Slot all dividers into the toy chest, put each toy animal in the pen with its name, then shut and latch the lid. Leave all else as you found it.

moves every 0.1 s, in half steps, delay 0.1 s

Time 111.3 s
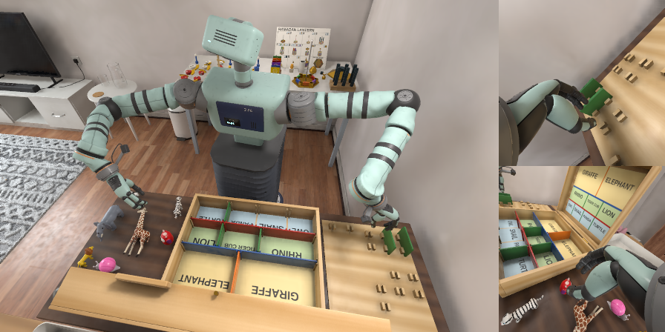C546 R410655362540590517539500408034t513516604i520562605m506563605e362622446 L607676347503600500401503513028t513481605i520440606m505441606e616596407

L564522490
L534530496
L515526500
L504510501
hold
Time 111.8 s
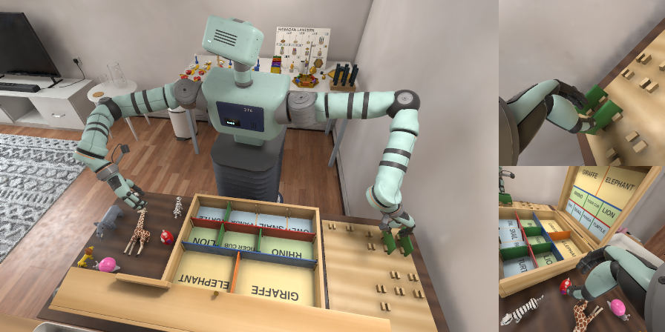C546 R410655362540590517539500408034t513516604i520562605m506563605e362622446 L622683345503600500401503514028t513481605i520440606m505441606e617597407

hold
hold
L499518502t500494500i500507500m500506500
L499538502
L499542502t500497499i500503499m500502499
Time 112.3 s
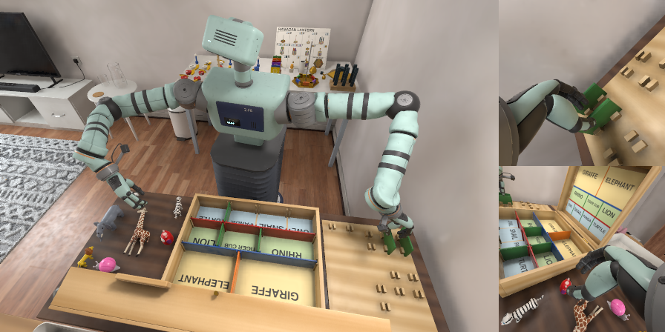C546 R410655362540590517539500408034t513516604i520562605m506563605e362622446 L622686345503600499401503514022t513478605i520443606m505443606e616598406

L499536502t500493498i500504498m500503498
L499520504499500498500t500499500i500502500m500502500
Lt500496500i500504500m500504500
Lt500493498i499504499m500505499
Lt500500501i500501500m500501500
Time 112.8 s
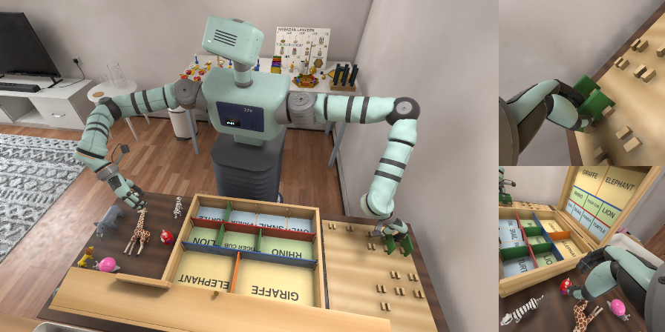C546 R410655362540590517539500408034t513516604i520562605m506563605e362622446 L622693345504600499401504514011t513473604i520449605m505448605e615600401

Lt500499501i500503501m500504501
Lt500500501
Lt500496500i500505500m500505500
Lt500496500i500507499m500506499
Lt499500500i500504500m500502500
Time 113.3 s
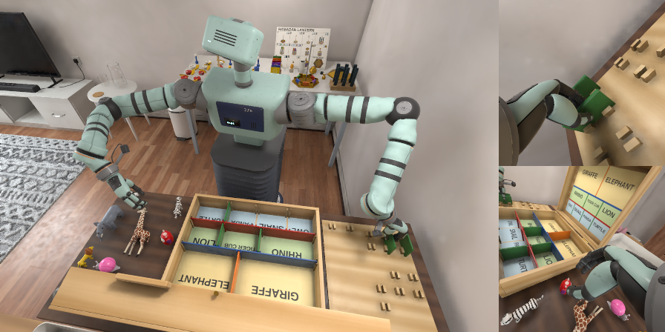C546 R410655362540590517539500408034t513516604i520562605m506563605e362622446 L622693345504600499401504514005t513470604i520453606m505453606e615600401

Lt500495498i499502499m500502499
Lt501490496i499503498m500503498
Lt501487495i499504497m500504497
Lt501489496
Li499506498m499506497
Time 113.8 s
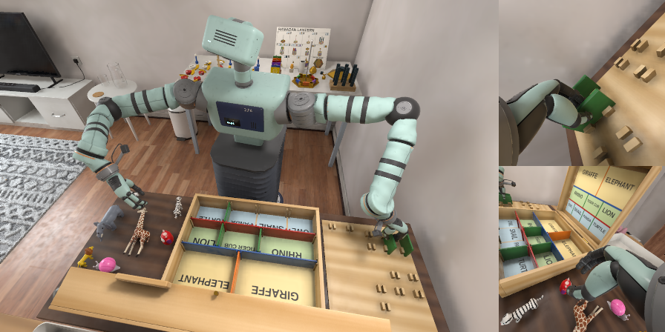C546 R410655362540590517539500408034t513516604i520562605m506563605e362622446 L622693345504600499401504514002t513468604i520454605m505454605e615600401

hold
hold
L501478502
L501456502
L499438502
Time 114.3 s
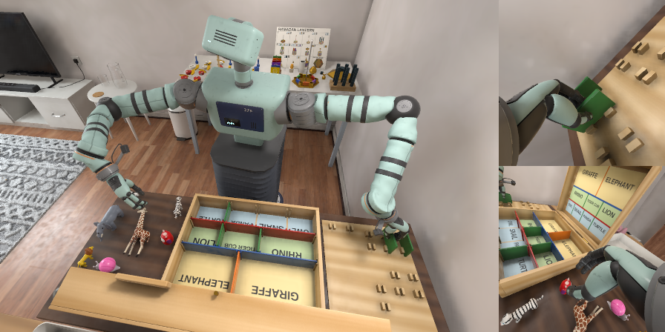C546 R410655362540590517539500408034t513516604i520562605m506563605e362622446 L622690345504600499401504514002t513469604i521455605m505455605e615599403

L496426501
L485416504
L467416507
L437442512
L409474516502500501500
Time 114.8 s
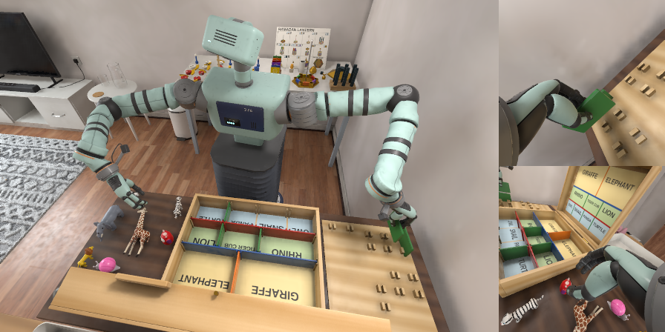C546 R410655362540590517539500408034t513516604i520562605m506563605e362622446 L618671346504600499401504514002t513469604i521455605m505455605e618595413

L397492519
L395498519502500499500
L395498519504500499500e473500435
L395498519e465496427
L395496519502500501500e458496425
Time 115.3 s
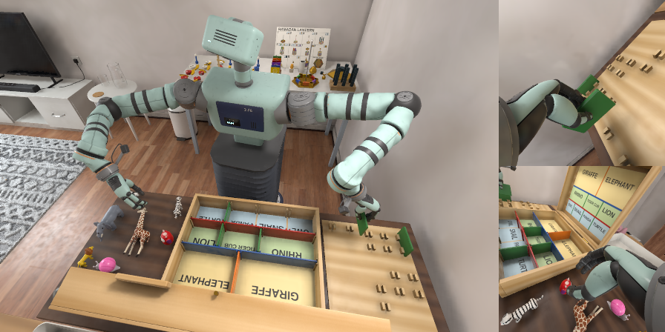C546 R410655362540590517539500408034t513516604i520562605m506563605e362622446 L591668350505600500401504514002t513469604i521455605m505455605e614596402

L395498519e448500421
L395500519502500501500e440498419
L396500521
L395498519
L395498519502500501500
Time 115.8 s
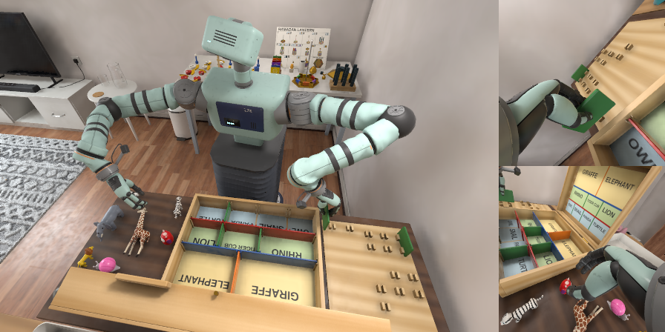C546 R410655362540590517539500408034t513516604i520562605m506563605e362622446 L562668355505600501401504515002t513469604i521455605m505455605e600595382

L396498521
L398498521502500501500
L395498519
L395498519502500501500
L396500521t502489497i498507498m500505498e399508466
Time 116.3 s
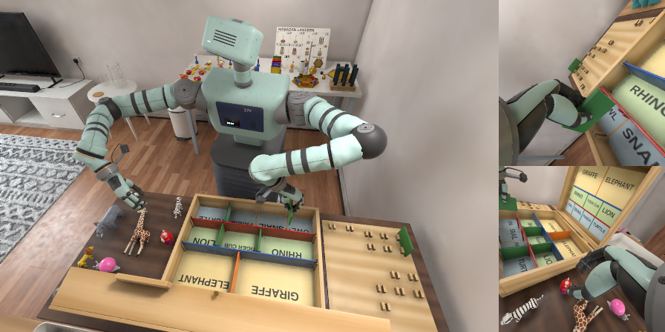C546 R409655362540590517539500408034t513516604i520562605m506563605e362622446 L531668361505600503401504515002t513469604i521455605m505455605e575597364

L398500521
L405498519502500501500
L419504517
L448516513
L477524508
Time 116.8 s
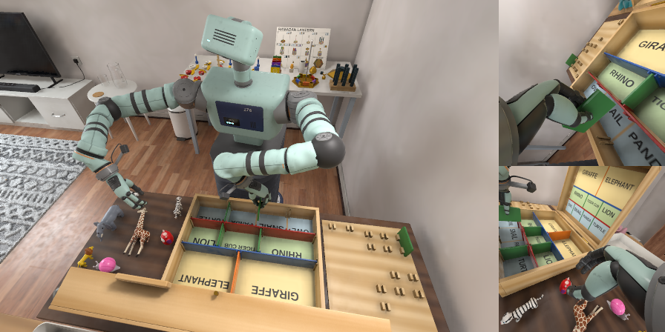C546 R409655362540590517539500408034t513516604i520562605m506563605e362622446 L506669365505600505401505515002t513469604i520455606m505455605e549600358

L493518504
hold
hold
hold
hold
